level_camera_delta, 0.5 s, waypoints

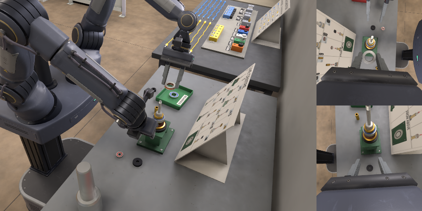R 1 611 591, 19 87 46, 92 0 -38, 54. L 88 520 761, -19 87 -46, -93 0 38, 41. Base. Camera 747, 5 64 77, 100 -8 0

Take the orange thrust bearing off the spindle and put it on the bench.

R540475575500500500500 L530639557500500500490
